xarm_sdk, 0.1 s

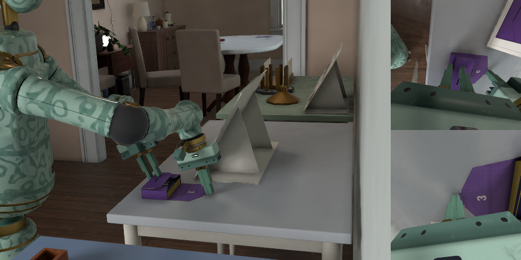R 577 -137 14, 24 -11 -96, -87 40 -27, 0. L 436 -32 39, 38 -18 -91, 83 -38 42, 17. Base. Camera 340 -1429 530, 15 95 -26, 98 -17 -5
right.set_servo_cartesian([576.6, -137.3, 14.2, -164.4, 0.0, -114.8])
right.set_gripper_position(0)
left.set_servo_cartesian([436.1, -31.7, 38.7, 155.2, 0.6, 65.3])
left.set_gripper_position(128)
base.move(0.0, 0.0, 0.0)

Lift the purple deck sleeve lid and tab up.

right.set_servo_cartesian([573.2, -134.6, 16.2, -165.0, 0.0, -114.4])
left.set_servo_cartesian([436.5, -31.7, 36.5, 155.2, 0.7, 65.3])
left.set_gripper_position(123)
base.move(-0.1, -0.1, 0.0)
